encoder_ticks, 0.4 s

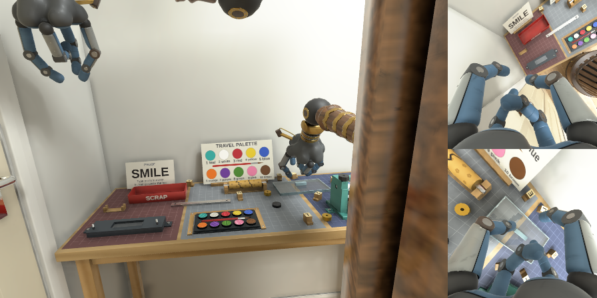R joints 59 -9 -55 104 -10 -70 96, 637 -240 65, 48 -9 -87, -18 -98 0, 50, tips 0 -32 179, 60 0 179, 0 37 179, 26 0 113. L joints -34 74 86 136 -58 -108 -4, 542 433 448, 39 0 -92, 0 -100 0, 30, tips 0 22 179, 50 0 179, 0 -27 179, 26 0 114. Torso joints 537. Camera -128 247 402, 94 -25 -25, -27 -96 -6
2718,1947,1418,3235,1932,1251,3137,50,0,-32,179,60,0,179,0,37,179,26,0,113,1657,2886,3023,3599,1389,824,2005,30,0,22,179,50,0,179,0,-27,179,26,0,114,537

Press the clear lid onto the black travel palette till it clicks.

2719,1939,1438,3209,1937,1284,3119,50,0,-32,179,59,0,179,0,37,179,26,0,114,1657,2886,3023,3599,1389,824,2005,29,0,22,179,49,0,179,0,-27,179,26,0,114,537
